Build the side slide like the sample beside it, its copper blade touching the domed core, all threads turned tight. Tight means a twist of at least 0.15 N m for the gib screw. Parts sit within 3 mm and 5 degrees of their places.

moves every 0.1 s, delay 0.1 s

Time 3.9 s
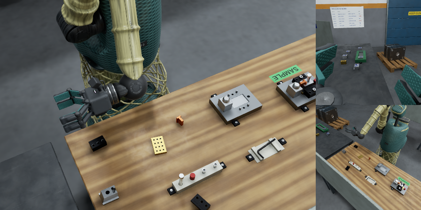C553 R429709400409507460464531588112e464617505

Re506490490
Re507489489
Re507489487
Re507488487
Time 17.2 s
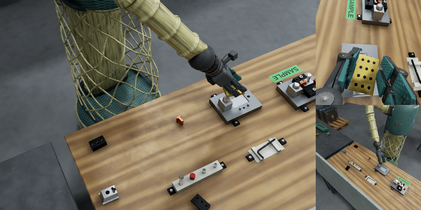C553 R573748461562577517526500403043e454614452

R521525515500482499500e541517516
R512526508500488500500e529520509
R504525503500494500500e515520501
R500514500
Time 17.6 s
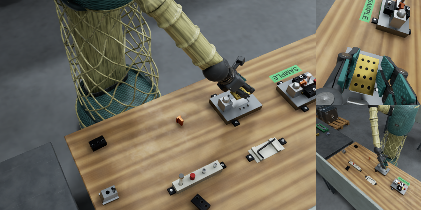C553 R580758466557576530546501411043e471620459

R499504500
hold
hold
hold
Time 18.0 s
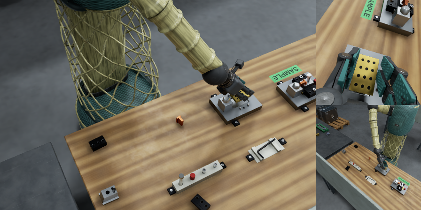C553 R580762467557576531547500412043e472624458

hold
R498505498
R497511498
R497513498499501500500
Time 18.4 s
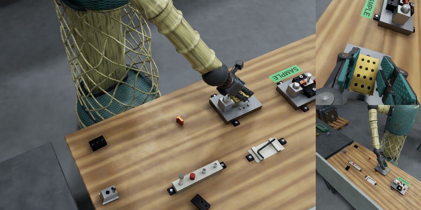C553 R580763466557576531547500412043e472624458

R498510498
R498505499
hold
hold
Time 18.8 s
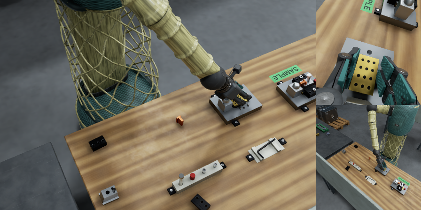C553 R579767465557576530546500411043e472628456

hold
R501500501
R501500502501499501500
R501502502
R500503501500500500500
R499504500
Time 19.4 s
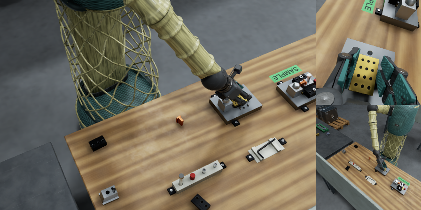C553 R580768466557576531547501412043e473628457

R499503500
R500502501
hold
hold
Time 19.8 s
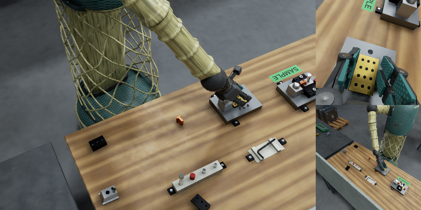C553 R579769466557576531547501412043e473630456

R500502501500500500527
hold
hold
hold
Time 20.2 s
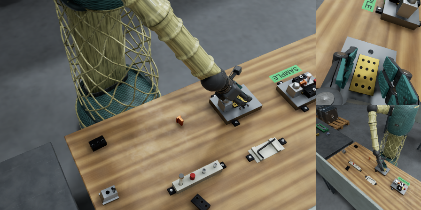C553 R579769466557576531547501412064e473630456

R500495500
R500486500
R499476500
R496471500500502500500
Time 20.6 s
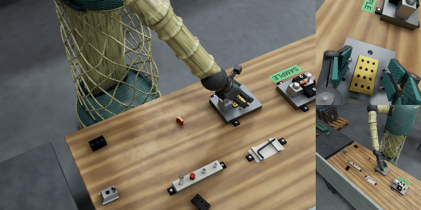C553 R579768466557576531547501412070e473628457

R485472494500506500500
R466477487500512501500
R452484481500515501500
R447489480500516500500
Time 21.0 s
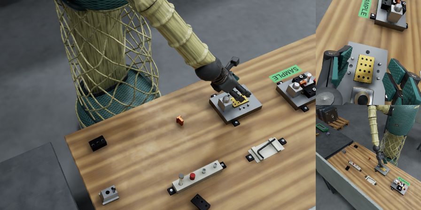C553 R575757464559577527541500409070e463617456

R448493480500517501500
R448496480500517501500
R449497480500516501500
R447498480500516501500e431516481
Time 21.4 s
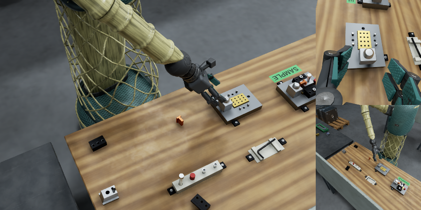C553 R549752454563577509513500401070e433617443

R447499479500517501500e433516486
R448501480500517501500e432519489
R448501481500517501500e435519494
R448502480500517501500e438518498
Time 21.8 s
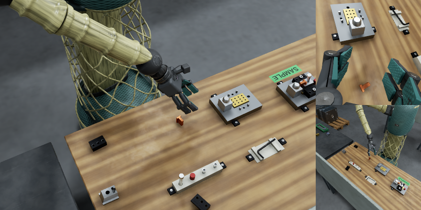C553 R526752445562578493488500401070e402625436

R448502480500516501500e441517502
R447503480501517501500
R447504480501517501500
R448505479500517501500
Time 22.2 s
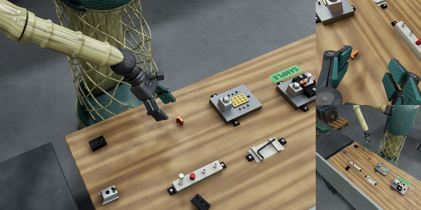C553 R506752438558579480467500406070e375633437

R448505479500517501500
R448507480500517501500e448520515
R448508480500517501500e450522517
R447509479500517501500e453522519
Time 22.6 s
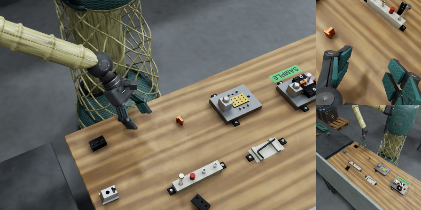C553 R480755428549579465441501419070e352641442

R448510480501517501500e457521520
R449514481501517501500e461523520
R456515483500515501500e467523518
R466515486500512501500
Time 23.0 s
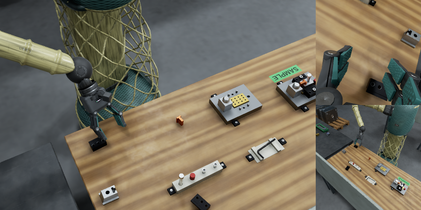C553 R457759419538580455423501437070e332651451

R480510491500508501500
R492505497
R499501500
hold
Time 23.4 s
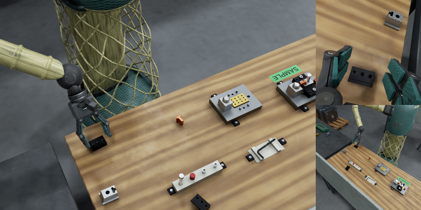C553 R447764415532581450416501446070e325656455

hold
hold
hold
R502499501
hold
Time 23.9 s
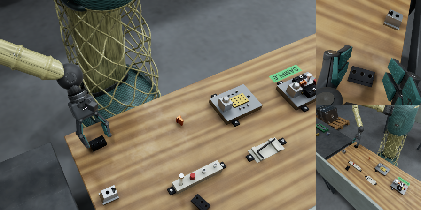C553 R446764415532581450416500446070e325656455

hold
hold
R500510501500501500500
R501520502
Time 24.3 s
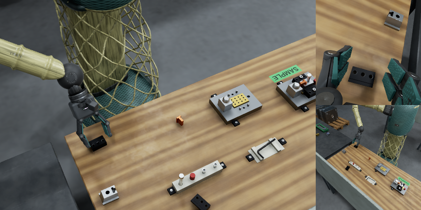C553 R447764415532581450416500446070e326656455

R501522501
R501517501
R500509501
hold
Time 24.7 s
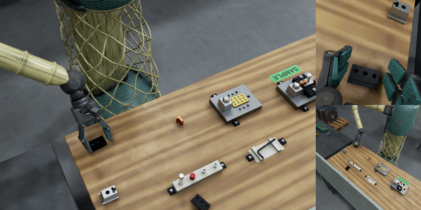C553 R447773416531581450415500447070e331657451

hold
hold
R501500501500500500460
R500500501500500500460
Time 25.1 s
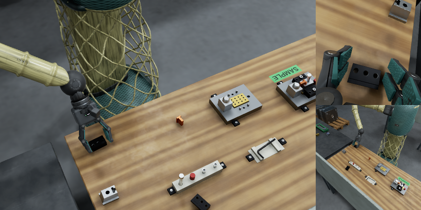C553 R447773416531581450415500447070e331657451

R500499501500500500460
R500499500500500500460
R501497500500500500490
R503489501500500500490
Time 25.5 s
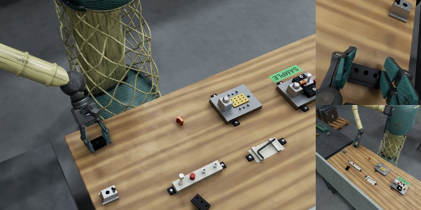C553 R447773416531581450415500447055e331657451

R508479503500500500490
R522471508500501500500e511487494
R538467512e530480484
R548472515e547474477
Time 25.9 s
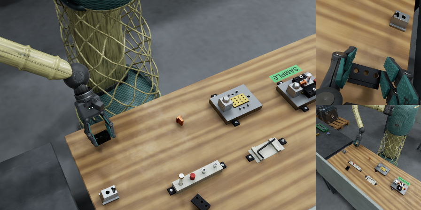C553 R453764418531581450415501448055e332654450

R551477516e553475477
R552481516500501500500e557478478
R552483516e560481481
R553485516e561483484
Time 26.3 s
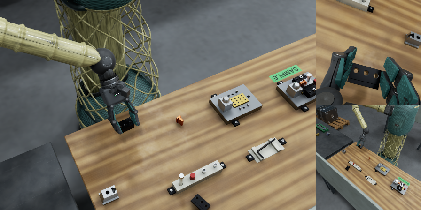C553 R475755424530581449414500449055e355643440

R554486516e559485487
R553487517e559487490
R553488517500501499500e560489493
R553490517e560491496
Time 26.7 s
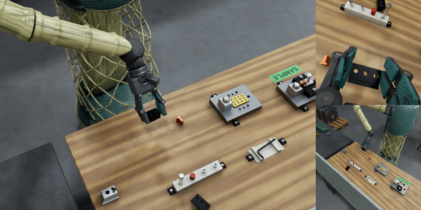C553 R496750430530581449414500449055e381636434

R554491516e559493499
R554492516500500500500e559495502
R554493517e558497504
R554494517500501500500e556498506
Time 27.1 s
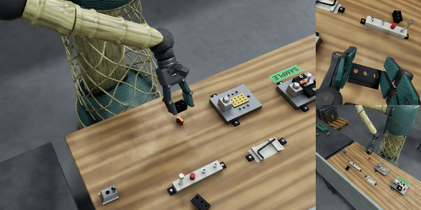C553 R522746437529581449413500451055e408633434

R554495516e555500508
R553497517e553501510
R553498517500500499500e551505511
R554500516500501499500e551507513
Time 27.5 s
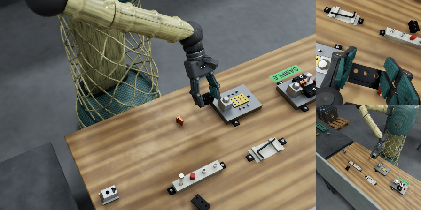C553 R543745444528581449413500452055e432632437

R553503516e551509515
R553505516e549512516
R552510516e547516517
R548519514500500499500e546521518
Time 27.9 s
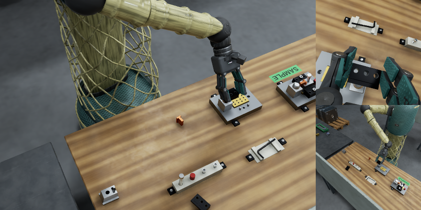C553 R569747451528581448412500453055e455636444

R540528512500501499500e541528516
R524529507e527526510
R508526502e513519504
R499514499e503510500
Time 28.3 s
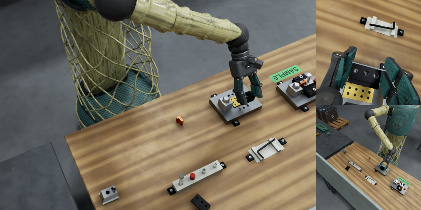C553 R584759456527581448411500454055e472647450

R497504499
hold
hold
R500499500500500501500
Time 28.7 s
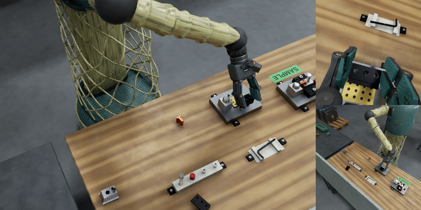C553 R584761455528581448412501453055e472649450

hold
R499501500
R499505501
R500508500
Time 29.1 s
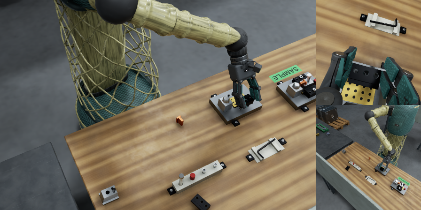C553 R584762455527581448412500453055e473649450

R500509500
R500509501
R500509501e502508500
R500506500e500506499
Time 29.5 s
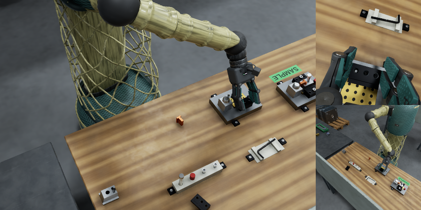C553 R584766455527581448411500454055e474651451

R499503500500500500500e500505499
hold
hold
R500500500500500501510
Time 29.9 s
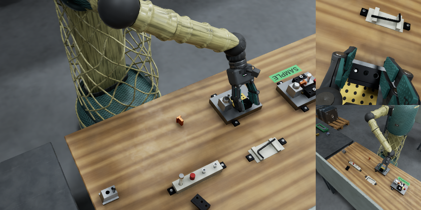C553 R583767455527581448412500453055e474653451

R500500500500500501505
R500501501500500500500
R499500500
R499495500
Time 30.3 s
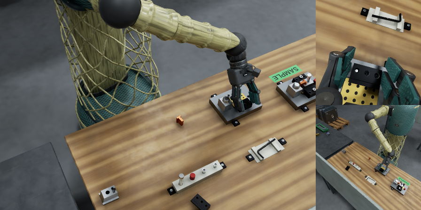C553 R584767455527581448412499453060e474653451

R499487499
R495479491500504500500
R487475476500511500500e487487494
R480478462500516500500e483491491
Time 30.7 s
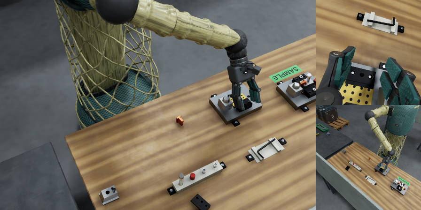C553 R583763454526581447410500455060e473650451

R476485455501517500500e482495490
R476490453500518500500e483497491
R476493452500518500500e485499492
R476495453500518500500e486503492
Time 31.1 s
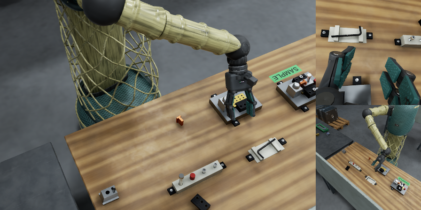C553 R572755433510581442402500482060e465647446

R475497453500518500500e486505492
R474499452499518500500e490505494
R475499452499518500500e491505495
R476500453500517500500e493508495
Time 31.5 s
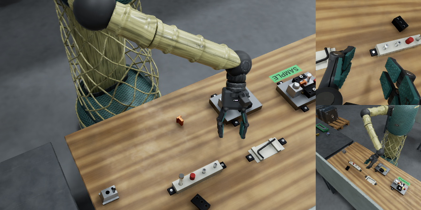C553 R561754412494581441400500510060e459648443

R475502454500517500500e494511495
R474503453500518500500e495515495
R475504452500518500500e496514497
R476505453499517500500e502517498
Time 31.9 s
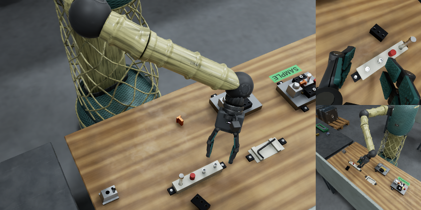C553 R551755394481581445405500533060e456653441

R476507454499517501500e503520500
R476509455499517500500e506524500
R476512455500518500500
R479514461500516500500
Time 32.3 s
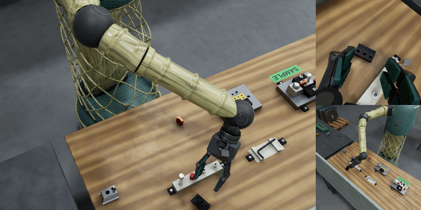C553 R540758373467581452417500556060e457662440

R486514472499511500500
R493510485498506500500
R497504495499503500500
hold
